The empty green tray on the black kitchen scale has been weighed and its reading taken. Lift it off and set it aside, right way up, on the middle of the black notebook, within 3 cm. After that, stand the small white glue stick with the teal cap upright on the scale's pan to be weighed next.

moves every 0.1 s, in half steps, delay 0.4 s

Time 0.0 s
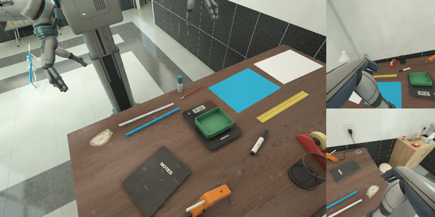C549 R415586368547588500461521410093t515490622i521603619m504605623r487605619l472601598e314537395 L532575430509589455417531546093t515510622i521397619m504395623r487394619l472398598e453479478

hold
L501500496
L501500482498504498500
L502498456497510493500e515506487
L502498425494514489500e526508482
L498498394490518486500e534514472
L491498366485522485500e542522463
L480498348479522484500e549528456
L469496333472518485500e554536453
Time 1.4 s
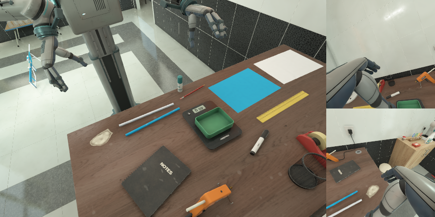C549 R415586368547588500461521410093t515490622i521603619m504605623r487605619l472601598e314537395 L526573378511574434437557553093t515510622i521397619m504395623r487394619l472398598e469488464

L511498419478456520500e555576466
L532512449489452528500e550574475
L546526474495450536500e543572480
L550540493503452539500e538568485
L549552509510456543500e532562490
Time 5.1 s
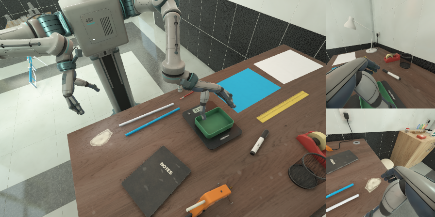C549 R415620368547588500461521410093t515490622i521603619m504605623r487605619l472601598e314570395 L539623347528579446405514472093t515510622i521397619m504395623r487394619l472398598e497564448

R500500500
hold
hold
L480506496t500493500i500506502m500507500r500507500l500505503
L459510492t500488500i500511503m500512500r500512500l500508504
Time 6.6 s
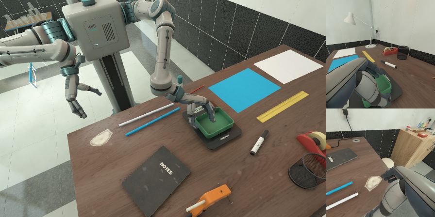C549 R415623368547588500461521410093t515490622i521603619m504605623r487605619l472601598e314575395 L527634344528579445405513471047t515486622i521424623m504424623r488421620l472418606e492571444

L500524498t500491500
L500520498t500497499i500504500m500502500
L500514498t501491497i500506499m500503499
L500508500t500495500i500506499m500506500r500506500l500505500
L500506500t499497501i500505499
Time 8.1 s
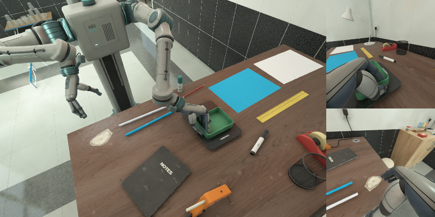C549 R415624368547588500461521410093t515490622i521603619m504605623r487605619l472601598e314575395 L528645342528579445405513471002t515462622i521444621m504448623r488448620l472445607e490578441

Lt502481491i499508497m500506497
Li499509497l500501500
Lt502482492i500510497m501507497r500501500l500501500
hold
hold
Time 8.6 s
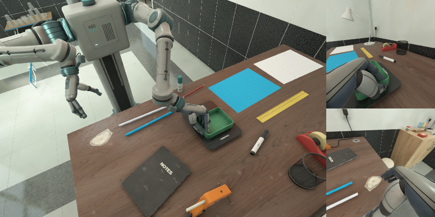C549 R415624368547588500461521410093t515490622i521603619m504605623r487605619l472601598e314575395 L528644342528579445405513471000t515460621i521445621m504448623r488450620l472448606e490578441

hold
hold
hold
hold
hold
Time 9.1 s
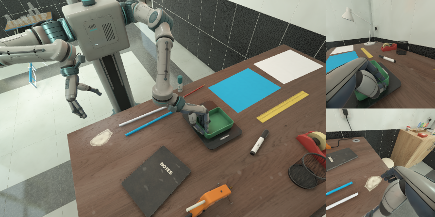C549 R415624368547588500461521410093t515490622i521603619m504605623r487605619l472601598e314575395 L528644342528579446405513471000t516460622i521446621m504449623r488451620l472449606e490578441

hold
hold
hold
hold
L487472493500502500500
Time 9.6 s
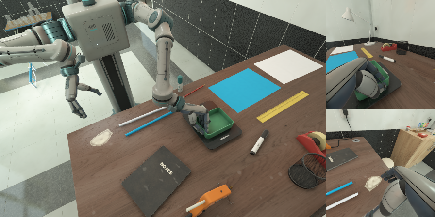C549 R415624368547588500461521410093t515490622i521603619m504605623r487605619l472601598e314575395 L528644342528579446405513471000t516460622i521446621m504449623r488451620l472449606e490578441

L470446484500506500500
L444444471500524500500
L424456461500542500500i499508497m500507496r501503498
L422468459500550500500
L432482463500552500500
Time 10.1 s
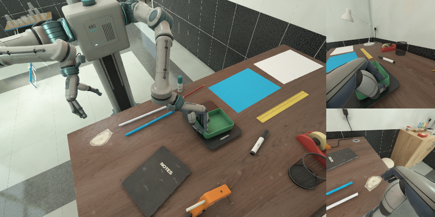C549 R415624368547588500461521410093t515490622i521603619m504605623r487605619l472601598e314575395 L525639340526579445405513473000t516460622i521446621m504449623r487451620l472449606e489575441

L433490465500556500500
L437494466500554502500
L436498463500554502500
L438502464500554500500
L432504461500554500500t501482492r500501500
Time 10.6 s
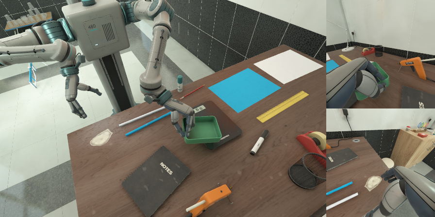C549 R415624368547588500461521410093t515490622i521603619m504605623r487605619l472601598e314575395 L504631329500579439403514518000t516460622i521445621m503449623r488452619l472449606e492569444

L428508460500552502500
L423514457498550502500
L420520452498546502500
L421532454498532500500
L430544460
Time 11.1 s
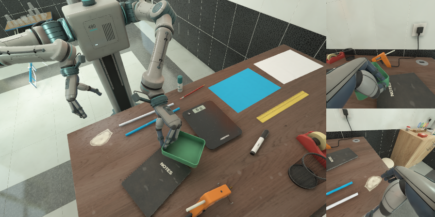C549 R415624368547588500461521410093t515490622i521603619m504605623r487605619l472601598e314575395 L487631320473580446420513559000t516460622i521445621m503449623r488452619l472449606e493572444

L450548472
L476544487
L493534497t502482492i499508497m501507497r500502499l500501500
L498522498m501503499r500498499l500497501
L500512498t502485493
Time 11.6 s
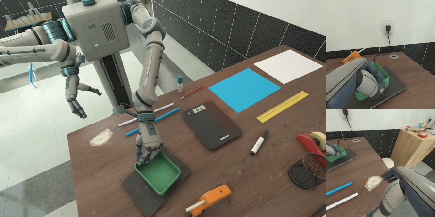C549 R415624368547588500461521410093t515490622i521603619m504605623r487605619l472601598e314575395 L465641309459579455440514579000t516458621i521447621m503449623r488452619l472449606e478587435

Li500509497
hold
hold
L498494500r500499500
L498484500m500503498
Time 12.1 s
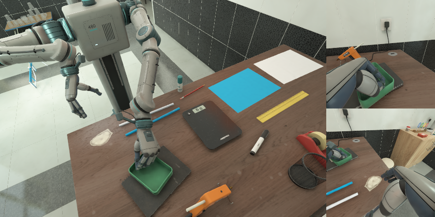C549 R415623368547588500461521410093t515490622i521603619m504605623r487605619l472601598e314575395 L465645308459579454439514578000t516454620i520445621m504451622r488451618l473447607e475591434

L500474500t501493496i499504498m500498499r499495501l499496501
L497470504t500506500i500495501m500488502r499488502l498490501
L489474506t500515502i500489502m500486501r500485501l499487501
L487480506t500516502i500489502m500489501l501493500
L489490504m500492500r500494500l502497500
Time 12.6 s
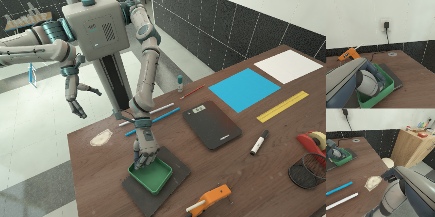C549 R415624368547588500461521410093t515490622i521603619m504605623r487605619l472601598e314575395 L464642308459579454439514578000t515454620i521446621m504451622r488449618l472446607e476589434

Ll501497500
Lr500499500
L500498500l499497500
Ll499497500
hold
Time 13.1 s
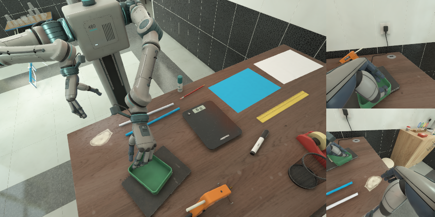C549 R415624368547588500461521410093t515490622i521603619m504605623r487605619l472601598e314575395 L462638309459579454439514578020t515470622i521434623m504435623r488434619l473435608e478584435

L500502500
L495510503
L493518505
L495524505
L498528502
L500526500
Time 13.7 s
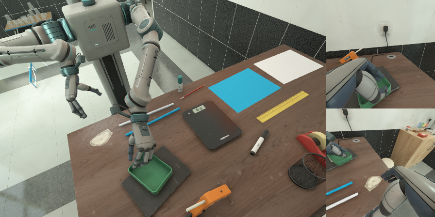C549 R415624368547588500461521410093t515490622i521603619m504605623r487605619l472601598e314575395 L462638309459579454439514578023t515471622i521434623m504434623r488434619l472430608e478584435

L505516497
L512506492
L514504490
L516500489
L517500487
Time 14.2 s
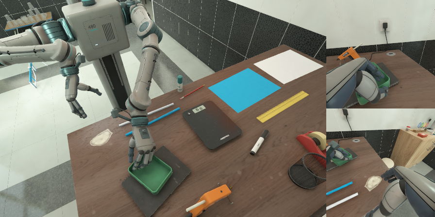C549 R415624368547588500461521410093t515490622i521603619m504605623r487605619l472601598e314575395 L461644310459579454439514578023t515471622i521434623m504434623r488434619l472430608e477588434

L515498487
L514500490
L512498492
L509500494
hold
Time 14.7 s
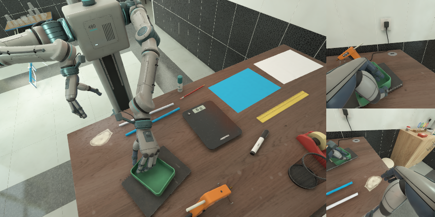C549 R415624368547588500461521410093t515490622i521603619m504605623r487605619l472601598e314575395 L465645308459579454439514578023t515471622i521434623m504434623r488434619l472430608e474592433

hold
hold
R480500490500506500500 L502470502
R461500480500512500500 L504442511t500502500i500498500m500498500r500498500l500498500
R457500480500514500500 L509440528500494500500i500498500e581426522
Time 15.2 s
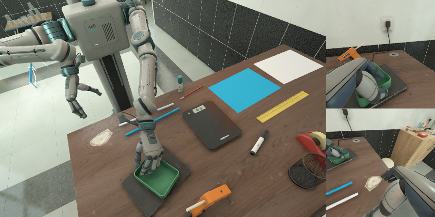C549 R415624368547588500461521410093t515490622i521603619m504605623r487605619l472601598e314575395 L468645306459579455439513578023t515471622i521434623m504434623r488434619l472430608e468596432

R462502485500514500500 L511454547502488502500t500501500e576418531
R467502483500514500500 L516458554502486502500e565420535
R467500483500512500500 L519462571504478503500t500511500i500489500m500489500r500488500l500491499e560418546
R467500483500510502500 L523464594503466505500e561418556
R476500487500508502500 L528468609501458504500r500491500
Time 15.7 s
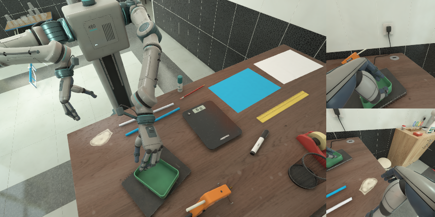C549 R407623364547588497454521414093t515490622i521603619m504605623r487605619l472602598e309578400 L468635309461579453437514576026t515473622i521432623m504432623r488432619l472428608e483581437

L528476611501454504500
L525484603503452507500
R500500500 L524488598505450505500
L522490596505450505500
L523490594503448505500
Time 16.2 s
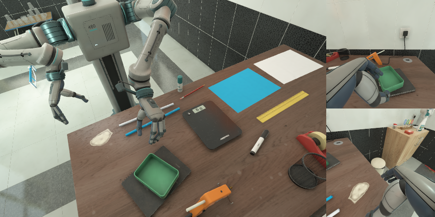C549 R400624360546588492446521419093t515490622i521603619m504605623r487605619l472602598e306581403 L475624333473578443417512555047t515483622i521422623m504421623r488421619l472419607e497560451

L523494592505450505500
L523496592505450505500
L523496592504450503500
L523496594504448503500
L526498601505448505500
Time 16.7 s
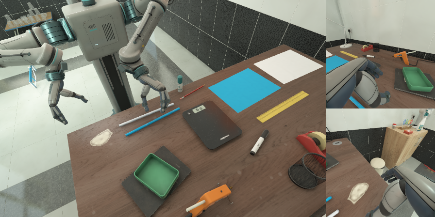C549 R400624360546588492446521419093t515490622i521603619m504605623r487605619l472602598e306581403 L481621356495578437402506516048t515484622i521421623m504421623r488421620l472419607e497549458

L529500605505450505500
L530502610505452505500
L530504612503456505500
L530506612504466503500
L531508606504478503500e533498563
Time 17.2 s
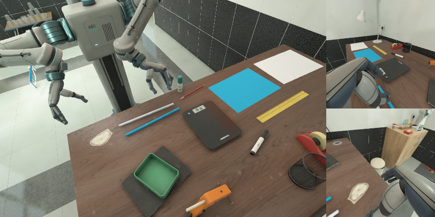C549 R400624360546588492446521419093t515490622i521603619m504605623r487605619l472602598e306581403 L490620386522579443406502466048t515484622i521421623m504421623r488421620l472419607e496539466

L530512589504488503500
L525518570
L516514544
L505508517
hold
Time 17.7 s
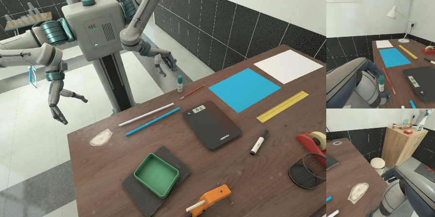C549 R400624360546588492446521419093t515490622i521603619m504605623r487605619l472602598e306581403 L498621415535581453420499440048t515484622i521421623m504421623r488421620l472419607e503538482

hold
L502502498500498500500t500498500i500496500m500502500r500501500l500501500
R500500500 L513510494i500500499r500502500
L521520488l500501500
L522534482i500502500
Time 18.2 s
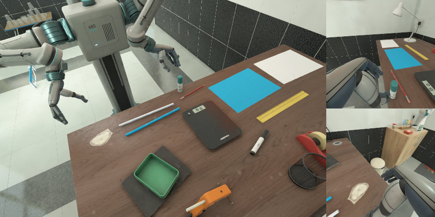C549 R400624360546588492446521419093t515490622i521603619m504605623r487605619l472602598e306581403 L501624423535582454421500439048t515484622i521421623m504421623r488421620l472419607e505538486

L518542479t500497500m500501500
L519546477t499500500i500502500m500500499l501502500
L517546477t500501500
L514540482t500501500
L510528488
